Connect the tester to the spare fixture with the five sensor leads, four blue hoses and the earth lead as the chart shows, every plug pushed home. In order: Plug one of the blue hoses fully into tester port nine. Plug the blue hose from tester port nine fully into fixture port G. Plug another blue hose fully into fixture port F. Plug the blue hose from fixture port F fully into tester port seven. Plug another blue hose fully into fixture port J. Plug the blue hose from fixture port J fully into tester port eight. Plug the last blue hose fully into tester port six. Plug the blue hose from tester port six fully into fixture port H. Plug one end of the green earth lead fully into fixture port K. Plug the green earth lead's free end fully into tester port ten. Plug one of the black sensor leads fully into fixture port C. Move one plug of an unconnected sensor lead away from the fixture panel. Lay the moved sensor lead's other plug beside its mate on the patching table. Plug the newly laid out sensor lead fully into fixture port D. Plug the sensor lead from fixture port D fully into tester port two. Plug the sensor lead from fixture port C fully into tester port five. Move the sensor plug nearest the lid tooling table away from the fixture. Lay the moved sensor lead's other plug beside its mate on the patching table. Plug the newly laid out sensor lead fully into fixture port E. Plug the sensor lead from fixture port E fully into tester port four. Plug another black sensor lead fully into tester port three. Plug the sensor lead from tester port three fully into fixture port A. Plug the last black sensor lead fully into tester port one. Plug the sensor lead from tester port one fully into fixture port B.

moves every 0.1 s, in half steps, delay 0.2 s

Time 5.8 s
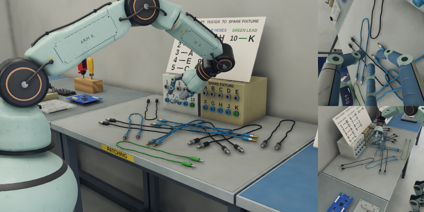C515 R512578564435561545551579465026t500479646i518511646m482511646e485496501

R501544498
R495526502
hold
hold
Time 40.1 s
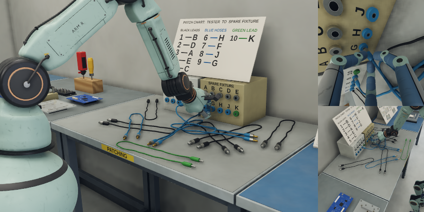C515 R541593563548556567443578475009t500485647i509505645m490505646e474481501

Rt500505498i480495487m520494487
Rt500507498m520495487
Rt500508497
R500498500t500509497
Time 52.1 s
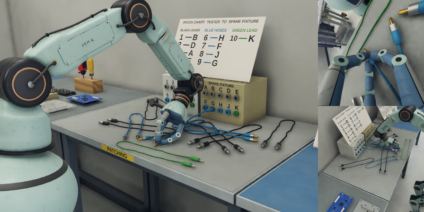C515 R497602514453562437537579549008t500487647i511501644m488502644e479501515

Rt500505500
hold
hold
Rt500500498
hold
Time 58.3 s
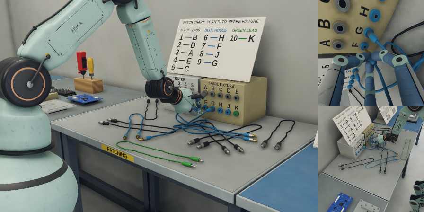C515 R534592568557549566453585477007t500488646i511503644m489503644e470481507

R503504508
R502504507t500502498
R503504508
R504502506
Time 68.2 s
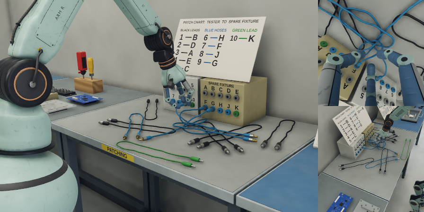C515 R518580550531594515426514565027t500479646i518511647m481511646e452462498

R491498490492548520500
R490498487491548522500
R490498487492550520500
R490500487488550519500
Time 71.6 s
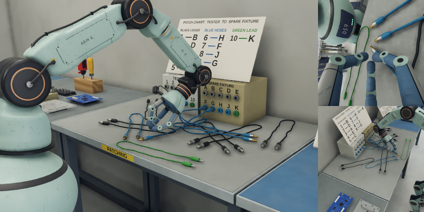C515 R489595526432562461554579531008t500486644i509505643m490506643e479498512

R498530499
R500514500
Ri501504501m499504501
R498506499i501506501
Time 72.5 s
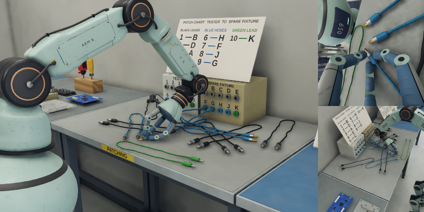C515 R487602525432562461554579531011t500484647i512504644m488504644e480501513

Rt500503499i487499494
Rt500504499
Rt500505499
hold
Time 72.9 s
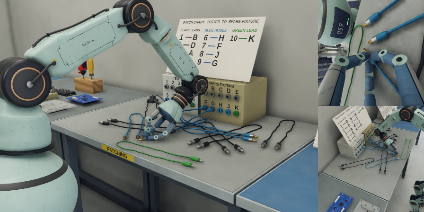C515 R487602525432562461554579531008t500487647i511502644m488502644e480501513

hold
Rt500500499
Rt500499499
Rt500499498
hold
R500494500t500501499
R500480500
R500466500
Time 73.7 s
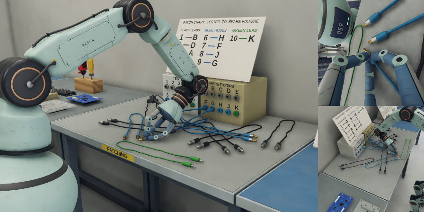C515 R487602525432562461554579531008t500488645i511503644m488503644e480501513

R504450501
R504454501
R502476501
hold
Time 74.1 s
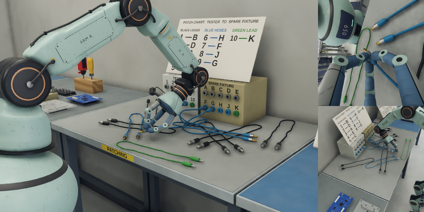C515 R488594525432562461554578531007t500488645i511503644m488503644e479497512

hold
hold
R499470502
R500440504501502498500
R501430513506514485500
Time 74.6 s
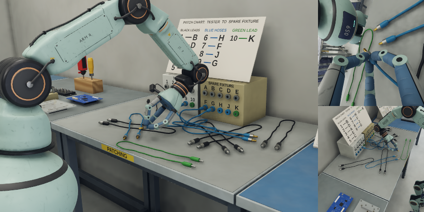C515 R488592525432562461554579531007t500488645i511503644m488503644e478495511

R499438523509526471500
R500450532511534466500
R502460539514540465500
R502470539512544468500
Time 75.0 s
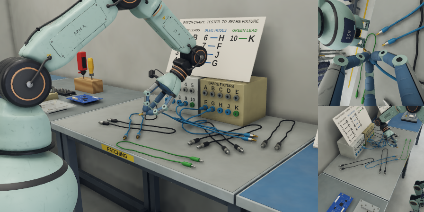C515 R488579529436571470565571527007t500488645i511503644m488503644e472482506

R502474539512546470500
R502480539513546473500
R502480539514548475500
R501482537512550479500
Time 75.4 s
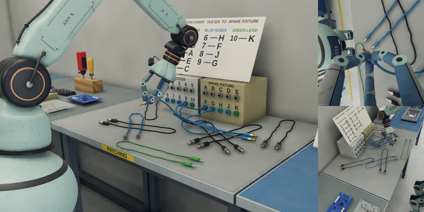C515 R489572538450587495586550508007t500488645i511503644m488503644e462468499

R501484537512550481500
R501488537511550483500
R499490536512552485500
R501492537513552488500
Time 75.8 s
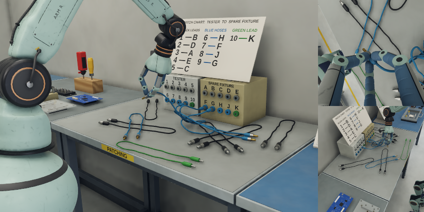C515 R489569547469593519591535478007t500488645i511503644m488503644e452460493

R500496539514552491500
R499502540514554492500
R500506539513554494500
R500510539512552496500
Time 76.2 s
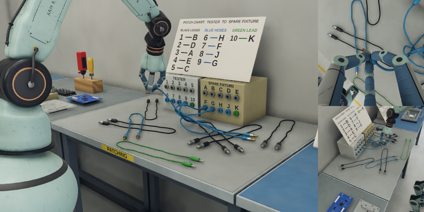C515 R490567556488593536579531447007t500488645i511503644m488503644e445455490

R499514540514554497500
R499518540514554497500
R500522539514552497500
R499526540513552499500
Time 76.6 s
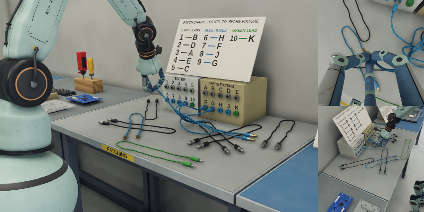C515 R491569565508589545552535422007t500488645i511503644m488503644e441454491

R499528540515552499500
R500528545518552498500
R499528547522552498500
R500530549525550497500
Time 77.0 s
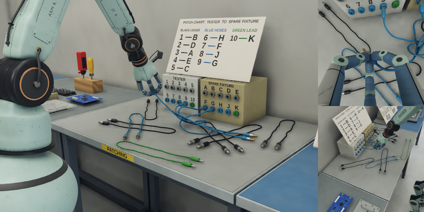C515 R492575574528584547519543412007t500488645i511503644m488503644e441457497

R503532553527548496500
R509536553528546494500
R515538555527544491500
R522540554524540492500
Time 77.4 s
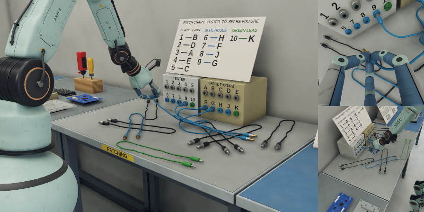C515 R493581584548574547487559420007t500488645i511503644m489503644e441463509

R528538550520532493500
R529530541513518494500
R524522531
R516512515
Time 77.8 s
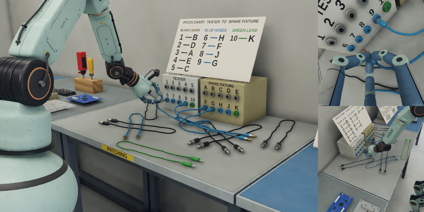C515 R498589595565563542469573439007t500488645i511503644m489503644e442476524

hold
hold
hold
hold
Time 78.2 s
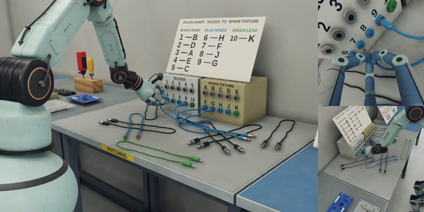C515 R502592599567562542468574441007t500488645i511503644m489503644e444480527

hold
hold
hold
hold
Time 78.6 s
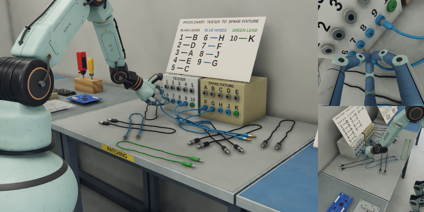C515 R502592599567562542468574441007t500488645i511503644m489503644e444480527

hold
hold
hold
hold
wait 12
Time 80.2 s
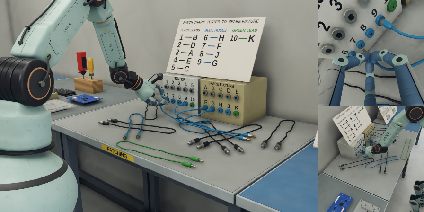C515 R502592599567562542468574441007t500488645i511502644m489503644e444480527

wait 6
R507496509500508500500
R512494513499516502500
R510498513499512502500
R505502508
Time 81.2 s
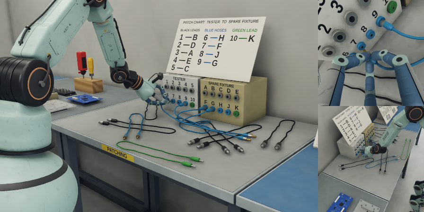C515 R503591600568562539466574442007t500488645i511502644m489503644e444481527

R502506505
R500506504
R502504505
hold
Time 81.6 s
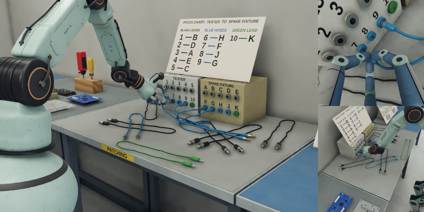C515 R504592602569562537463574443007t500488645i511502644m489503644e444483529

R503500503
R503498503
hold
hold
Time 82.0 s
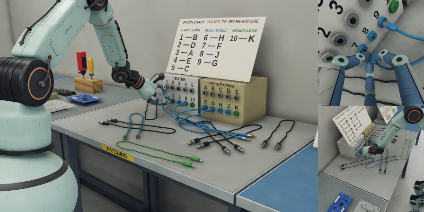C515 R505592602569562537463574443007t500488645i511502644m489503644e444483530

R501500503
hold
hold
R508500507
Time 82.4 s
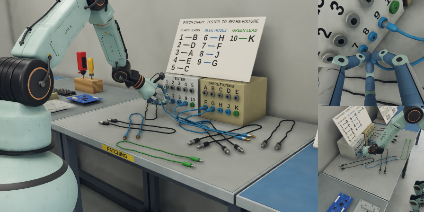C515 R505592602569562537463574443007t500488645i511502644m489503644e444483529

R513498511
hold
R505500504
hold
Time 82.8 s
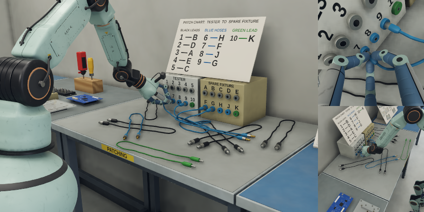C515 R506592603569562537463574443008t500488645i512503644m489504644e445484530

hold
R502502501t500500501i493499497m506499497
R501502498t500499500i499500500m501500500
R499502497501498498500t500498500i502501500m498501500
R495502496501496496500t500496500i502502500m497502500
R491502490503492497500t500497500
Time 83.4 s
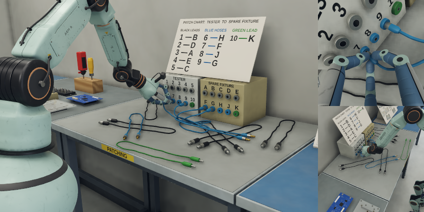C515 R506592603569562537464574443009t500488646i513503645m489505644e445484530

R487502489503490497500m499501500
R492502493503492497500
Rt500498500i500501501m499501501
R500500500t500497501i501503502m498502502
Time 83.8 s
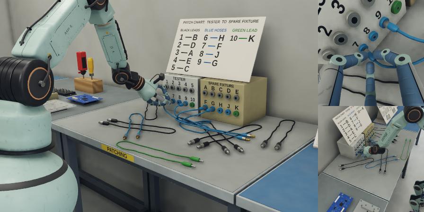C515 R504592602568560542468576443015t500485646i515505645m486506644e445483529

Rm498503502
Rt500503501i489496499m511495499
Ri481490488m519490488
Rt500504500i481490488m519490488
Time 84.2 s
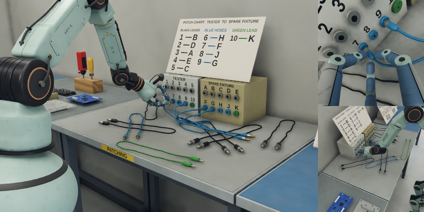C515 R504592602568559543470577443019t500482646i515508646m485508646e445483529

Ri481491487m518491487
Rt500502500i480494487m519493487
Rt500503499i479495487m520495486
Rt500504499
Rt500505498
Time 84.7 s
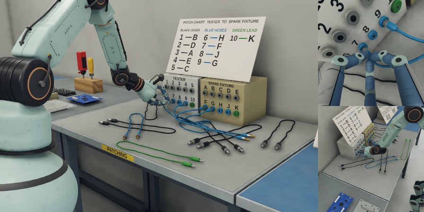C515 R504592601568559543470576443006t500485647i510503644m492502643e445483529

Rt500506498
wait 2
R504500506
R509500510
R513500511
R516500515
R517500517t500497500
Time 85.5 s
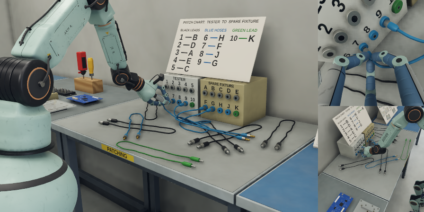C515 R504592602568559543470576443005t500488647i509505644m492504643e445483529

R515500517t500495501
R512500513t500493501
hold
Rt500501500
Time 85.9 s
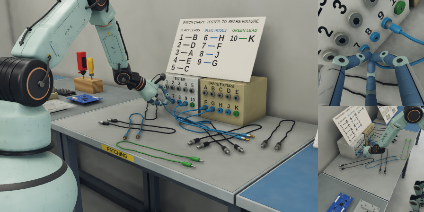C515 R505592603568559543469576443007t500486646i509506644m492505643e446484529

hold
Rt500496500i499501500m499502501
R506500507i512506504m486507505
R501502503i513507504m485508505
R497506497i513505503m485507504
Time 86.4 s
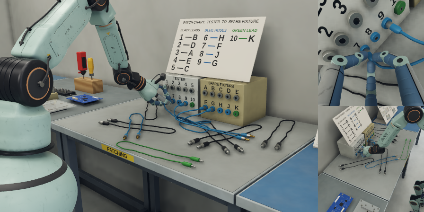C515 R505592603568560543469576443009t500484647i510506644m492506643e446484529

R492500493i504502501m497502501
R488494491t500500499i498499499m502498499
R485490488i496498499m504497499
R474478479m503498499
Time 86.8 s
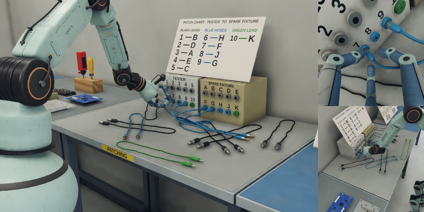C515 R505592603568559543470577443033t500478647i523513648m477513648e446483529

R464466467496496500500
R470464456484480496500
R484470449475464492500
R500476446470458488500
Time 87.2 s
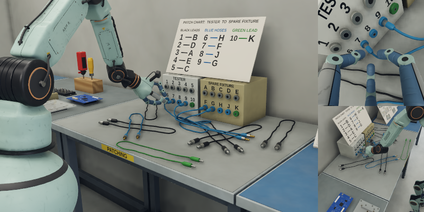C515 R499588598568559544471576442027t500479646i519511647m481511647e442477525

R508482445468458488500
R513488449469458486500
R514490452469458486500
R515490456469458486500
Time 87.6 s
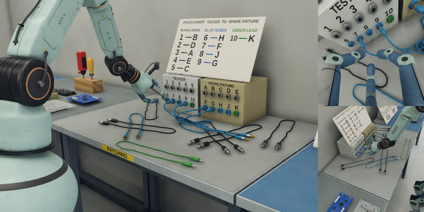C515 R498582587559564549497563422027t500479646i519511647m481511646e443467514

R515490461470458484500
R515492461470458484500
R513492462470460484500
R511492466469460481500
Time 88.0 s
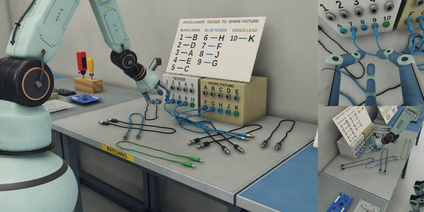C515 R500580577550570551530542414027t500479646i519511647m481511646e445463505

R510494468469460481500
R510494468469460481500
R512492470469460481500
R512494470469462481500
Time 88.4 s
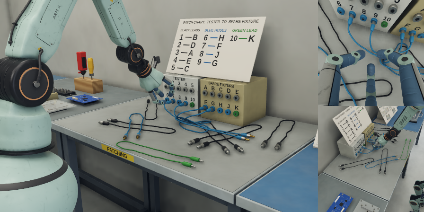C515 R503579569544575549560516422027t500479646i519511647m481511646e445460500

R509494471471460482500
R511494472471460482500
R512494470471458482500
R513494471470458484500
